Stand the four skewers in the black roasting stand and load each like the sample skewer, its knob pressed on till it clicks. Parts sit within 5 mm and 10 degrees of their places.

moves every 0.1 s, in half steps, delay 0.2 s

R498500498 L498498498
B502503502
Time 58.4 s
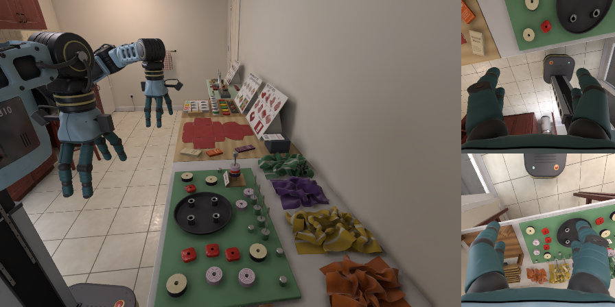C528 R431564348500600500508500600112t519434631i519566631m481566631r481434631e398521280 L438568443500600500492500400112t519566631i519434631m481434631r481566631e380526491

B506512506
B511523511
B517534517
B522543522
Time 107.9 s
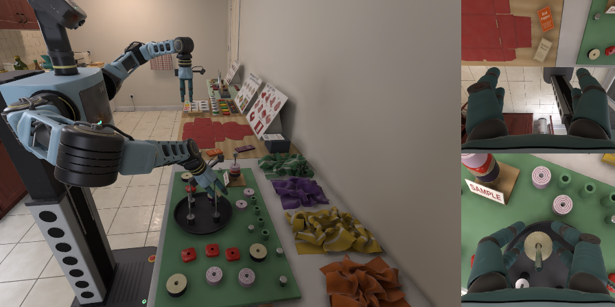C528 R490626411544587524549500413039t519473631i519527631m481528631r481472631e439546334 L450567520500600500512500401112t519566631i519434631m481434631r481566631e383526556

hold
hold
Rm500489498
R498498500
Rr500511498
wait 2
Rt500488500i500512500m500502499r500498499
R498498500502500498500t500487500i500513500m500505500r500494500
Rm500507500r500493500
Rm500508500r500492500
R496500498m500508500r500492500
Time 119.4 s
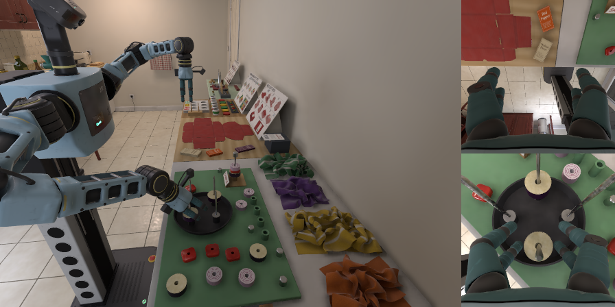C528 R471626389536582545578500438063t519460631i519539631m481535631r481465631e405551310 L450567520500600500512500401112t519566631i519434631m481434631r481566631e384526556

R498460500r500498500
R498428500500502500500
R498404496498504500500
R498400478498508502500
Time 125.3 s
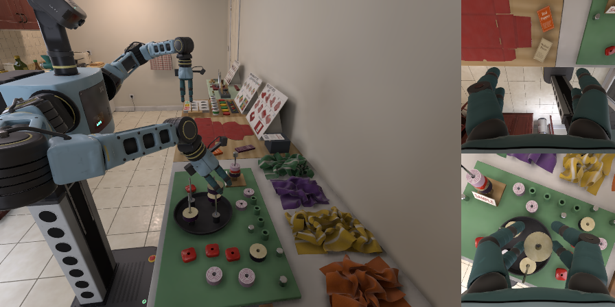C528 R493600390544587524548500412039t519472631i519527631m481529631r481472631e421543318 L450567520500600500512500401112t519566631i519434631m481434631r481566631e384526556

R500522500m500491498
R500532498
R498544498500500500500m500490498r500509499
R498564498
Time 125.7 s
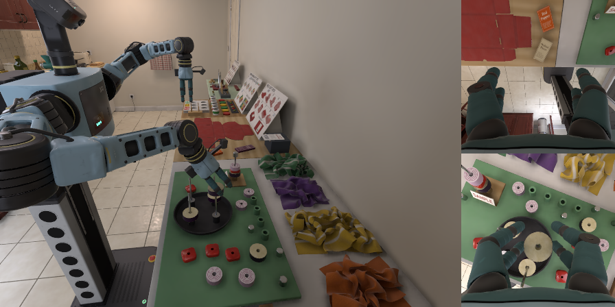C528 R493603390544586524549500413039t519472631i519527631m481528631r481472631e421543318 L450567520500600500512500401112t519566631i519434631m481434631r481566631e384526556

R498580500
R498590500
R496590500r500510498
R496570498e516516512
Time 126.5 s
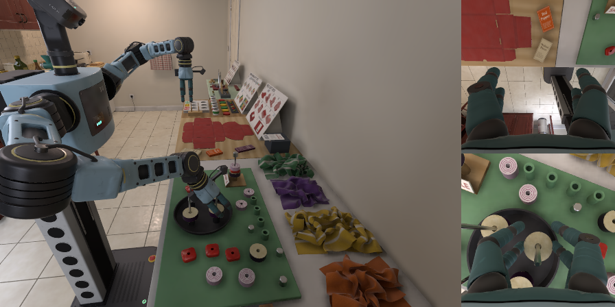C528 R493625390544587524549500413039t519472631i519527631m481528631r481472631e425549320 L450567520500600500512500401112t519566631i519434631m481434631r481566631e384526556

Rr500511497
hold
hold
Rt500488500i500512500m500502499r500498499
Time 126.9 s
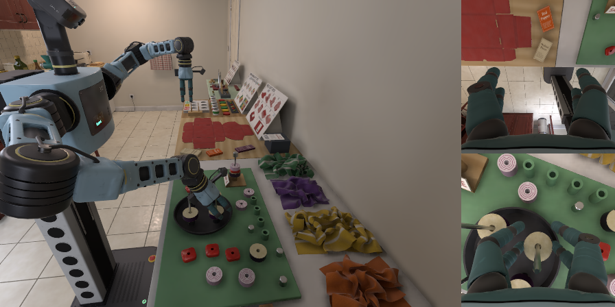C528 R493626390544586524549500413039t519472631i519527631m481528631r481472631e426549321 L450567520500600500512500401112t519566631i519434631m481434631r481566631e384526556

R498498500500502500500t500487500i500513500m500506499r500495499
Rm500508500r500493500
Rm500508500r500492500
Rm500507501r500492501
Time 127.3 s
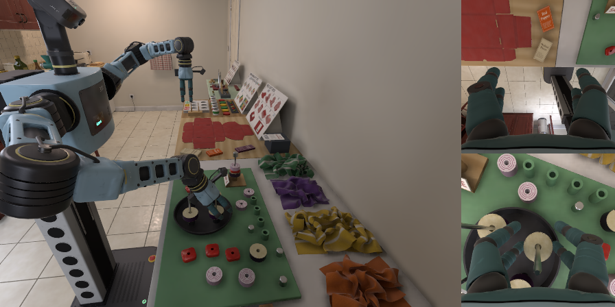C528 R493626390544586524549500413055t519463631i519535631m481530630r481470631e426549321 L450567520500600500512500401112t519566631i519434631m481434631r481566631e384526556

R498496500m500505501
R498482498
R498460498m500502500r500498500
R498428498
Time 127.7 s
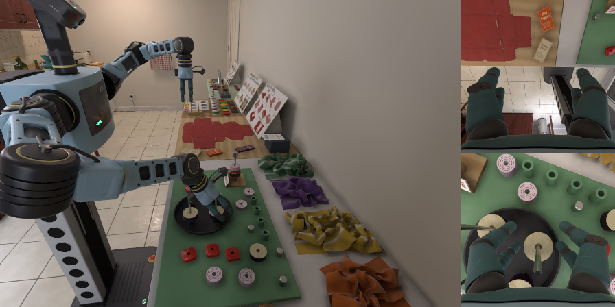C528 R493626390544587524548500412064t519460631i519540631m481539631r481461631e426549321 L450567520500600500512500401112t519566631i519434631m481434631r481566631e384526556

R498402498
R500388498500506500500
R508392490500514500500
R525416472502524498500
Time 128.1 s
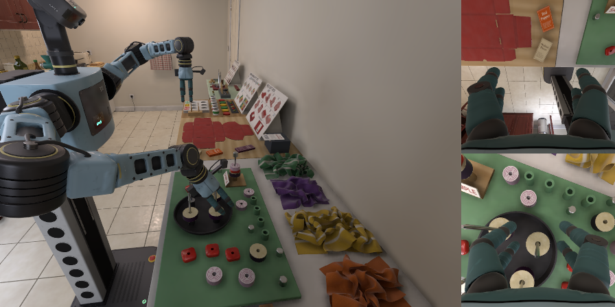C528 R493616390544586524548500412064t519459631i519540631m481540631r481460631e423547319 L450567520500600500512500401112t519566631i519434631m481434631r481566631e384526556

R545448451502534496500e498484500
R563486431502538496500e504492504
R575518421502540494500e512502508
R578544415500542494500e518510512
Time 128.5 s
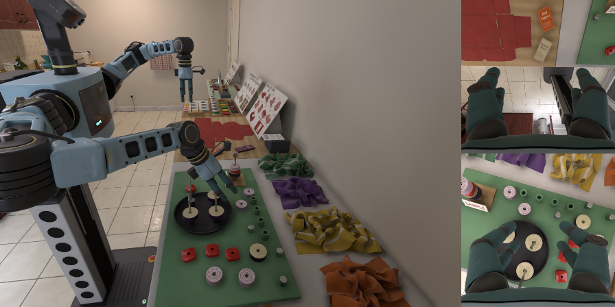C528 R497602386548586519538500407065t519459631i519540631m481540631r481459631e421544318 L450567520500600500512500401112t519566631i519434631m481434631r481566631e384526556

R578558415500544494500e526512518
R572570417500542494500
R569576421500542492500
R563584429498538492500
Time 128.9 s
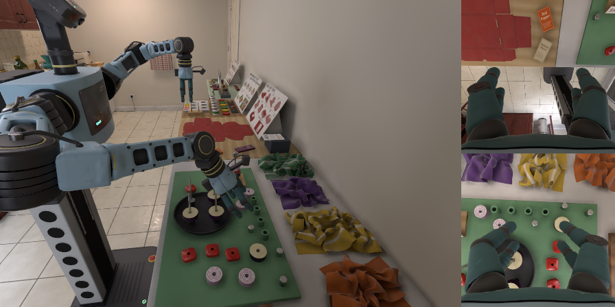C528 R510607372553585508515500401065t519459631i519540631m481540631r481459631e424544319 L450567520500600500512500401112t519566631i519434631m481434631r481566631e384526556

R555588439498534494500
R537580457498524494500
R520564474500516496500
R506540488
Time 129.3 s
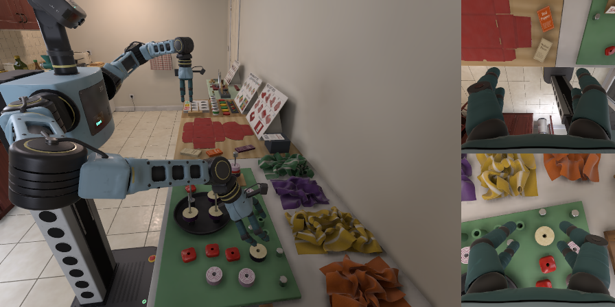C528 R521620360556583496492500400065t519459631i519540631m481540631r481459631e429548324 L450567520500600500512500401112t519566631i519434631m481434631r481566631e383526556

R500520496
hold
hold
hold
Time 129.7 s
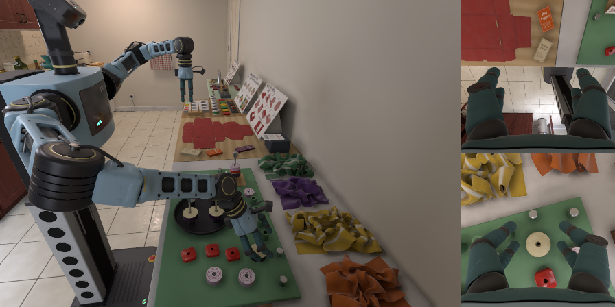C528 R524629356556582492485500401065t519459631i519540631m481540631r481459631e432552326 L450567520500600500512500401112t519566631i519434631m481434631r481566631e383526556

R498516502t500506500i500494500m500494500r500506500
R500532502498500498500t500512500i500488500m500488500r500512500
R500536502t500512500i500488500m500488500r500512500
R498530500t500503499i500495499m500495499r500505499
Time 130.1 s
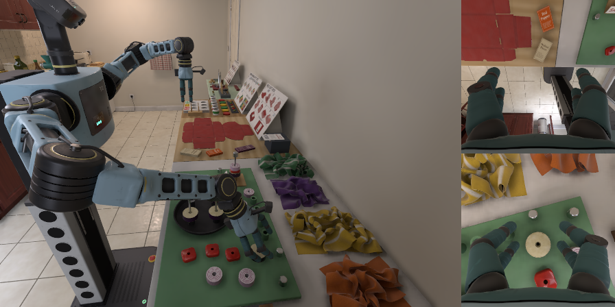C528 R524629356557582492485500401063t519461631i519539631m481540631r481460631e432552327 L450567520500600500512500401112t519566631i519434631m481434631r481566631e383526556

Rt500507499i500488498m500488498r500512498
R496508500t500511497i500482495m500481495r500518495
Rt500513497i500481495m500479495r500521495
Rt500497501i500506501m500499500r500501500
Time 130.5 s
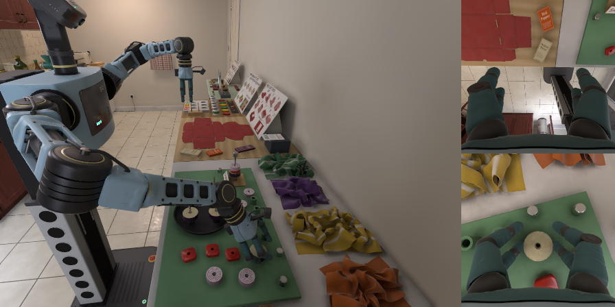C528 R525635356557582491485500401041t519471631i519528631m481530631r481470631e434554328 L450567520500600500512500401112t519566631i519434631m481434631r481566631e383526556

hold
hold
R498482498500500502500r500502501
R498458500i500502501m500497500
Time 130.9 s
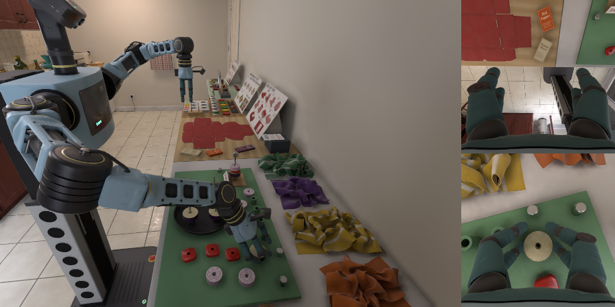C528 R524635357557582491485500401030t519475630i519522630m481529631r481471631e434554328 L450567520500600500512500401112t519566631i519434631m481434631r481566631e383526556

R492424506r500504500e488466484
R478404516m500496500e482460478
R461396535502502500500e476462476
R443398549502504500500r500505499e476466478
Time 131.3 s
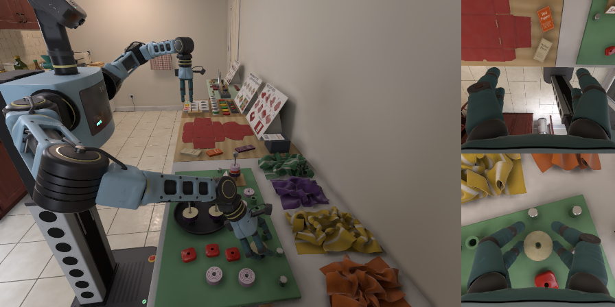C528 R524630357556582491485499401039t519473631i519527631m481529631r481470632e433552327 L450567520500600500512500401112t519566631i519434631m481434631r481566631e383526556

R427408563500506500500m500495500
R419418572500506502500r500505499
R413426578500506502500r500505499
R409434580500506502500m500494499
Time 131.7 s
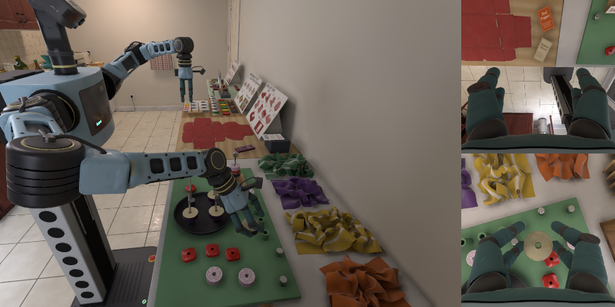C528 R516613364557582491484500401039t519473631i519527631m481530632r481471632e428546322 L450567520500600500512500401112t519566631i519434631m481434631r481566631e383526556

R405440580500508500500r500506499
R404446582500508500500
R402452584500508502500m500493499e527470528
R400458586500506502500m500493498r500506498e535470537
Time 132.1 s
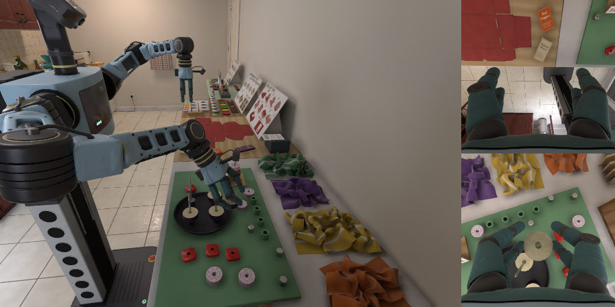C528 R502602377556582489480500402039t519473631i519527631m481529632r481471632e427543322 L450567520500600500512500401112t519566631i519434631m481434631r481566631e384526556

R400466588498506502500r500507498
R400478588498506502500m500493498
R404498584500506502500m500493498
R411516576500506502500m500492498
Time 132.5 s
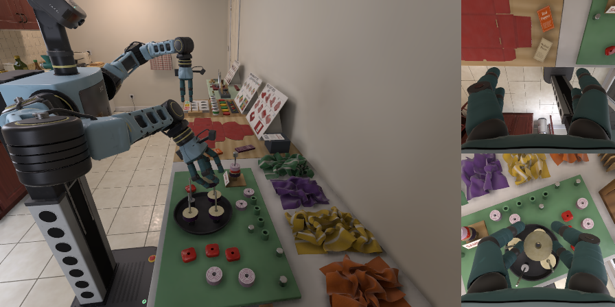C528 R486594391556582487476500403039t519473631i519527631m481529631r481471631e432538327 L450567520500600500512500401112t519566631i519434631m481434631r481566631e384526556

R435532553r500507499
R459540531r500508499
R480532512
R490518504
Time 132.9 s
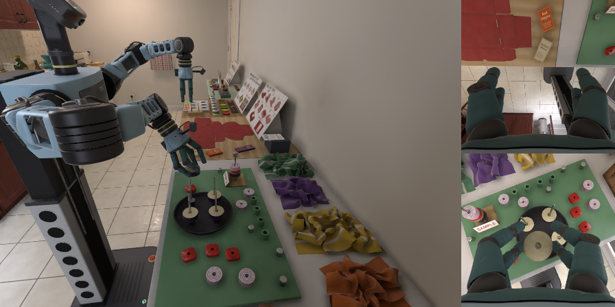C528 R472596404555582484473500404039t519473631i519527631m481528631r481471631e440537337 L450567520500600500512500401112t519566631i519434631m481434631r481566631e384526556

Rm500492499
Rr500509498
hold
Rm500491498
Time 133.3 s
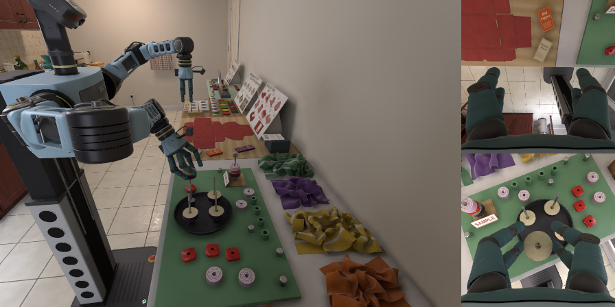C528 R469600406555582484473500404039t519473631i519527631m481528631r481471631e442539340 L450567520500600500512500401112t519566631i519434631m481434631r481566631e384526556

R500502498500500498500
R498506498
R498512498r500509498
R498518498m500490498
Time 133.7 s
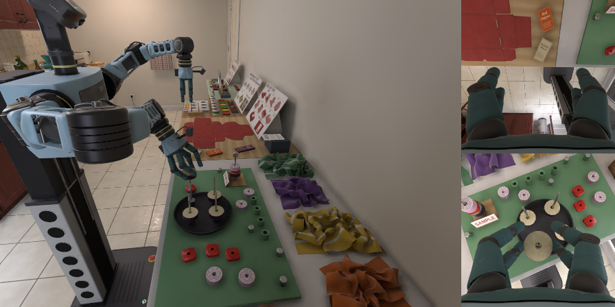C528 R469600406555582484473500404039t519473631i519527631m481528631r481472631e442539340 L450567520500600500512500401112t519566631i519434631m481434631r481566631e384526556

R498528498
R498538498r500510498
R498554498e508518510
R498572498
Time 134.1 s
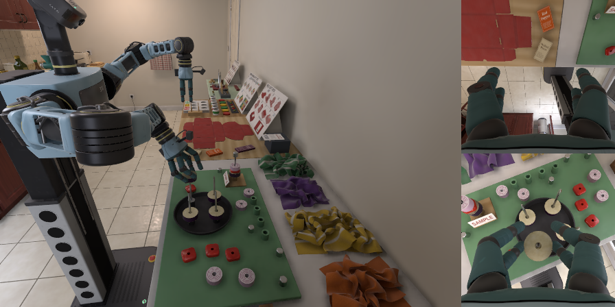C528 R469604406555582484473500404039t519473631i519527631m481528631r481472631e443540340 L450567520500600500512500401112t519566631i519434631m481434631r481566631e384526556

R498588498502500500500
R498594498
R496582498m500489498
R496560500
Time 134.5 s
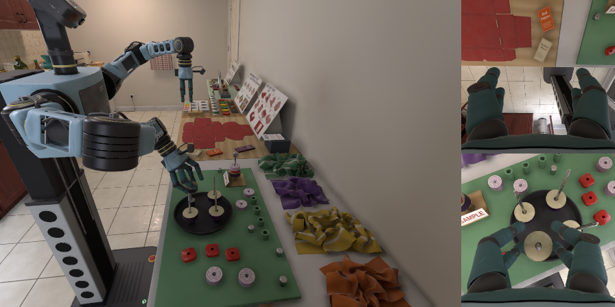C528 R470616406555582484472500404039t519473631i519527631m481528631r481472631e444545342 L450567520500600500512500401112t519566631i519434631m481434631r481566631e384526556

R496534500r500511498
hold
hold
R498500498
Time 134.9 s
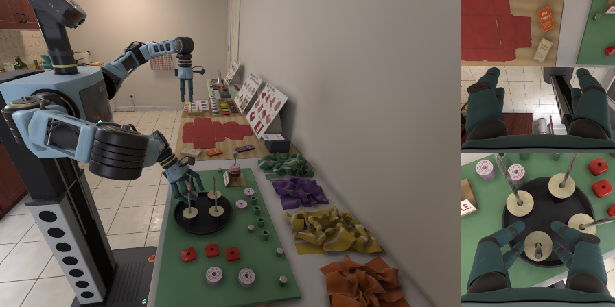C528 R469626406555582484473500404039t519473631i519527631m481528631r481472631e445551345 L450567520500600500512500401112t519566631i519434631m481434631r481566631e383526556

Rm500489498
hold
Rt500494500i500506500m500495498r500505499
Rt500488500i500512500m500502499r500498500
Rm500504499r500496500
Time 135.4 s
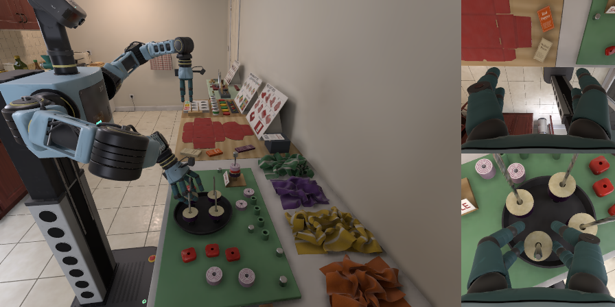C528 R469626406555582485473500404039t519472631i519527631m481528631r481472631e445551344 L450567520500600500512500401112t519566631i519434631m481434631r481566631e383526556

Rt500494500m500505500r500494500
Rm500506500r500493500
Rm500507501r500493500
R498496498
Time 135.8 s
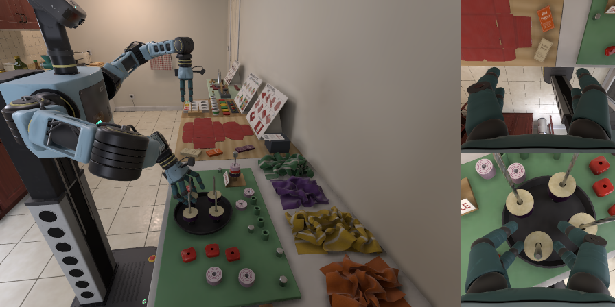C528 R469626406555582485473500404061t519461631i519538631m481533631r481467631e445551344 L450567520500600500512500401112t519566631i519434631m481434631r481566631e384526556

R498478498r500497500
R498452498m500502500r500498500
R500418498
R500396498498498500500e490444480
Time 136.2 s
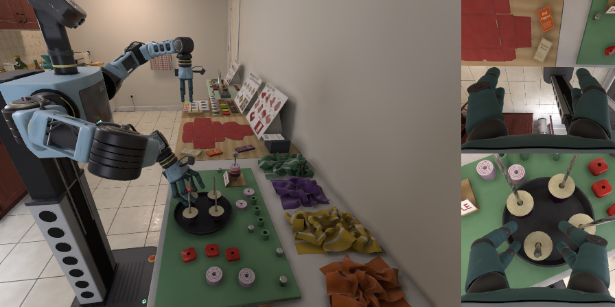C528 R469624406555582485473500404062t519461631i519539631m481538631r481462631e445551344 L450567520500600500512500401112t519566631i519434631m481434631r481566631e384526556

R500416498498496500500
R498452498
hold
hold
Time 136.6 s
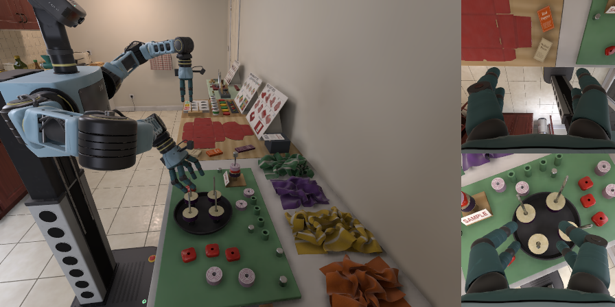C528 R469610406555582485474500403062t519461631i519539631m481539631r481461631e444543341 L450567520500600500512500401112t519566631i519434631m481434631r481566631e383525556

R498498498
hold
R498488498t500502500i500497500m500497500r500503500
R500470496t500506499i500490499m500490499r500510499
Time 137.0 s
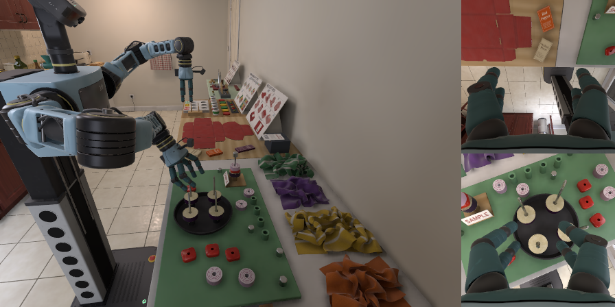C528 R470609406555582485475500403062t519461631i519539631m481539631r481461631e443542341 L450567520500600500512500401112t519566631i519434631m481434631r481566631e383525556

R506450482502496500500t500502500i500497500m500497500r500503500
R517436458502492502500t500508500i500489499m500489499r500511499
R533440427502486502500t500499500i500502500m500502500r500498500
R544458401500480504500t500499500
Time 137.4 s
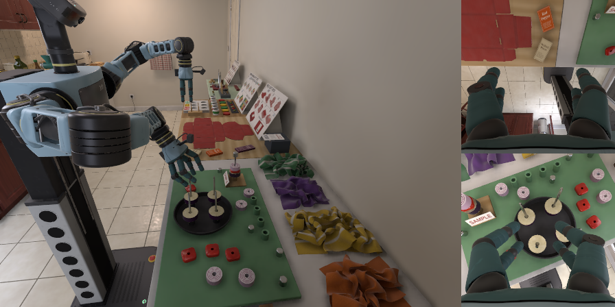C528 R470604404555582486476500403053t519465631i519533631m481534631r481467631e442540339 L450568520500600500512500401112t519566631i519434631m481434631r481566631e383525556

R550484385500476504500
R552508379500476504500
R552530381500476504500
R552548387500476504500
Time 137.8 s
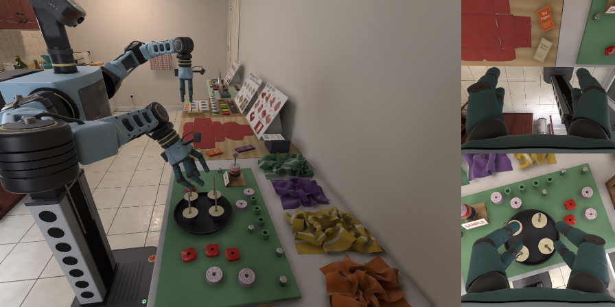C528 R477598389554584493487500401053t519465631i519534631m481535631r481466631e427540323 L450567520500600500512500401112t519566631i519434631m481434631r481566631e383525556

R548566395500474504500
R544580403500474502500
R534594417498476502500
R527606435498480502500
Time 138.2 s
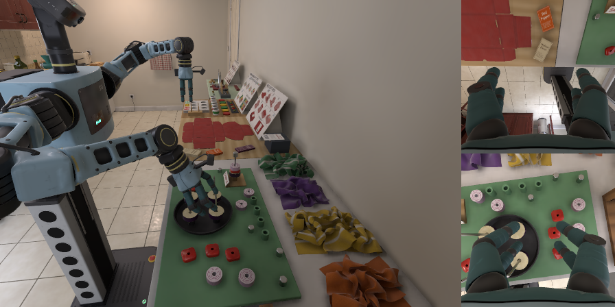C528 R486606371552586501502501400054t519465631i519535631m481535631r481465631e411546312 L450567520500600500512500401112t519566631i519434631m481434631r481566631e383525556

R517604458498484502500
R508588478500488502500
R500562492
R498534500
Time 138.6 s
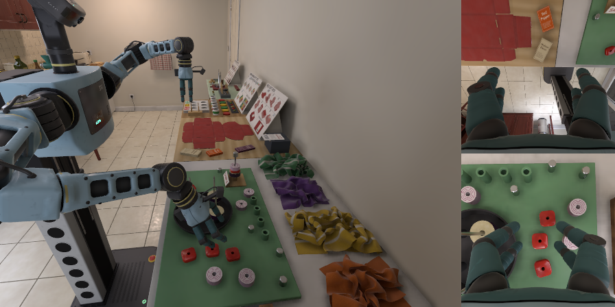C528 R491623360550586507513500401054t519465631i519535631m481535631r481465631e407549311 L450567520500600500512500401112t519566631i519434631m481434631r481566631e383525556

Re510496502
hold
hold
hold
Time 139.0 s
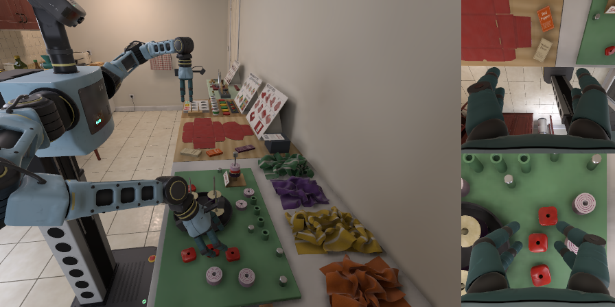C528 R491629360549587508515501401054t519465631i519535631m481535631r481465631e409550312 L450567520500600500512500401112t519566631i519434631m481434631r481566631e383525556

hold
R498516500t500506500i500494500m500494500r500506500
R500534500498500500500t500501500i500498500m500498500r500502500
R500540500t500506499i500491499m500491499r500509499
R500532500t500505500i500495500m500495500r500505500
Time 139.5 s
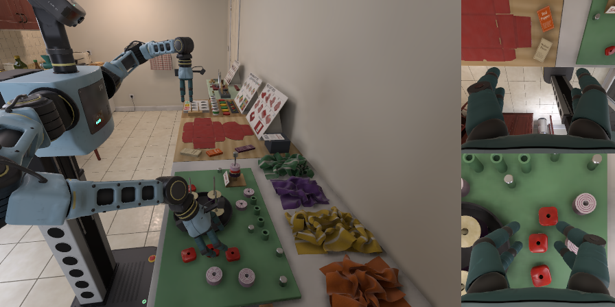C528 R491630360549587508515500401052t519466631i519534631m481534631r481466631e410549312 L450567520500600500512500401112t519566631i519434631m481434631r481566631e383525556

R498518500m500495500
Rt500504501i500496501m500496501r500504501
Rt500501500i500497500m500497500r500503500
Rt500506499i500490498m500490498r500511498
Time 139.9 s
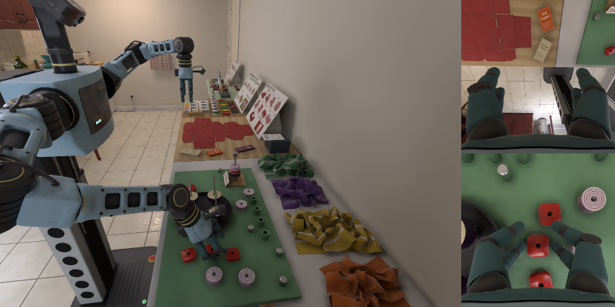C528 R492636360549587507515500401039t519472631i519528631m481528631r481472631e413550313 L450567520500600500512500401112t519566631i519434631m481434631r481566631e384525556

Rt500510497i500484495m500482495r500518495
Rt500511497i500484495m500481494r500519494
R498490500t500497501i500505502m500498500r500502500
R498474500
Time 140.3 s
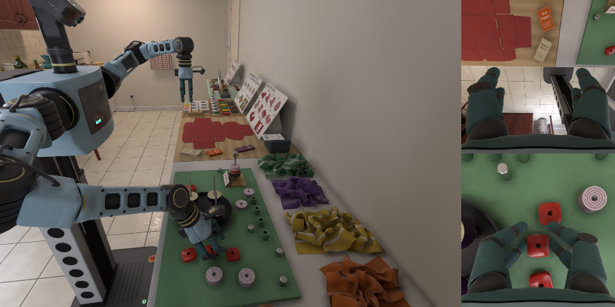C528 R491636360549587507515500401024t519479630i519519629m481526631r481474631e413550313 L450567520500600500512500401112t519566631i519434631m481434631r481566631e383525556

R498446502502502498500m500498500r500502500
R498418506m500496500r500504500
R498398518
R499390532500502500500m500495499
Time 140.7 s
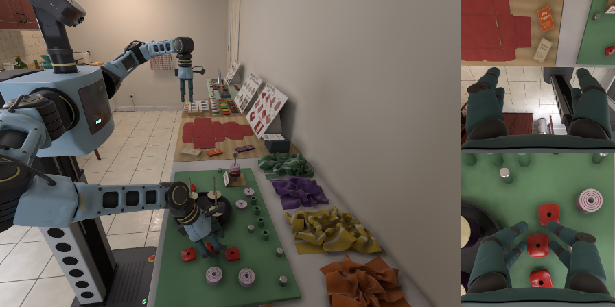C528 R492632360550587507515500401029t519476631i519522631m481527631r481473631e411550312 L450567520500600500512500401112t519566631i519434631m481434631r481566631e383525556

R501390550r500505499
R501396566m500494499r500506499e532472513 Le502502500
R502404582500502500500m500494499
R502412592m500493499r500507499
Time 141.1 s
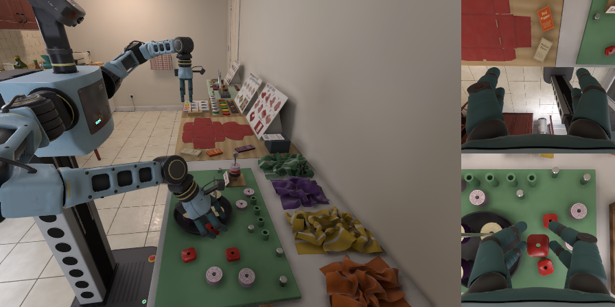C528 R492615364550586507514500401032t519476631i519523631m481526632r481473632e409548311 L450567520500600500512500401112t519566631i519434631m481434631r481566631e384525556

R502430594500502500500r500507498
R502454592500502500500r500508498
R501482576500502500500m500492498
R501508550r500508498
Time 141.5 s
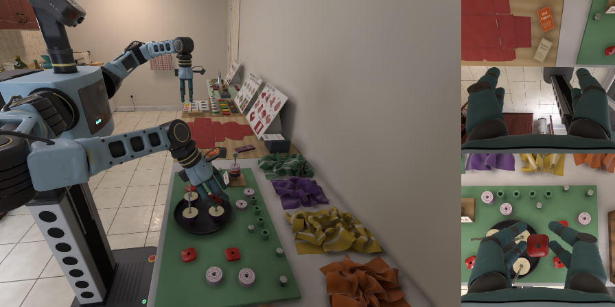C528 R492600378550586506512500401032t519476631i519524631m481526632r481474632e417542315 L450567520500600500512500401112t519566631i519434631m481434631r481566631e384525556

R498518526m500491498
Rr500509498
Rm500491498
R498502498r500510498
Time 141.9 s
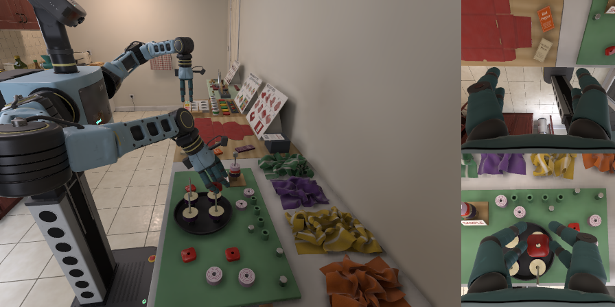C528 R493599389550586506511500401032t519476631i519524631m481526632r481474632e425540321 L450568520500600500512500401112t519566631i519434631m481434631r481566631e384525556

Rm500490497r500510497
hold
Rm500489497r500510497
R498500500r500511497
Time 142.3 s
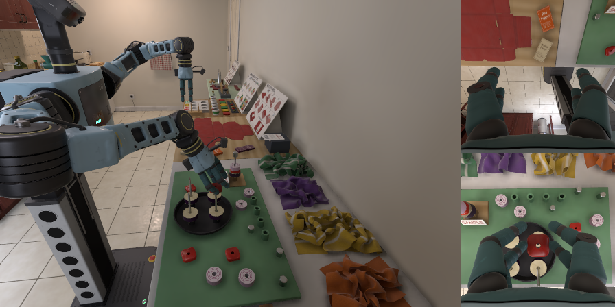C528 R493600389550586506512500401032t519476631i519524631m481526631r481474631e426540321 L450567520500600500512500401112t519566631i519434631m481434631r481566631e384525556

R498504500m500489497
R498508500500500502500
R498516500m500488497r500512497
R498522500
R498532500
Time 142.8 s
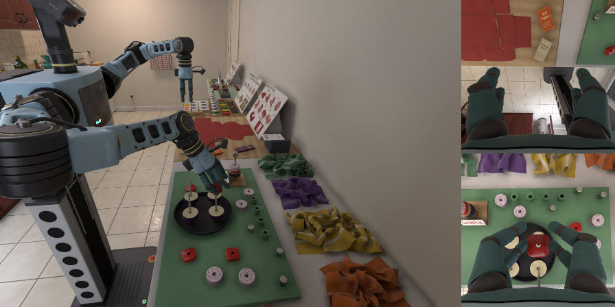C528 R493601389550586506511500401032t519476631i519524631m481526631r481474631e426541321 L450567520500600500512500401112t519566631i519434631m481434631r481566631e384525556

R498542498m500487497
R498556498r500513497e512510510
R498566498
R496570498
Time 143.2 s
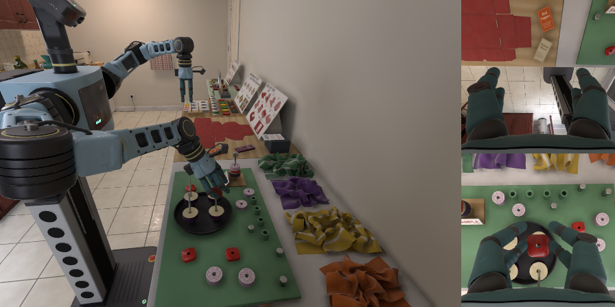C528 R493606389549587506511500401032t519476631i519524631m481526631r481474631e427542322 L450567520500600500512500401112t519566631i519434631m481434631r481566631e384525556

R496568500m500486497r500514497
R496554500
R498536500m500486496
R498520500
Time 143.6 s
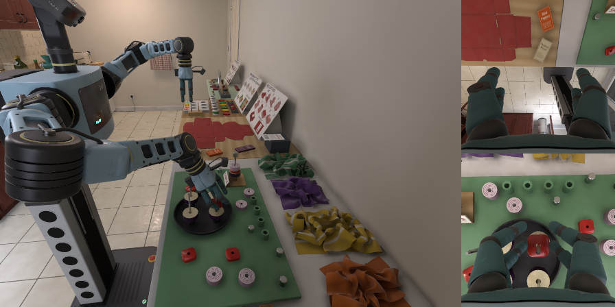C528 R493618389549587506512500401032t519476631i519524631m481525631r481474631e429545323 L450567520500600500512500401112t519566631i519434631m481434631r481566631e384525556

Rr500515496
Rm500485496
hold
Rr500516496
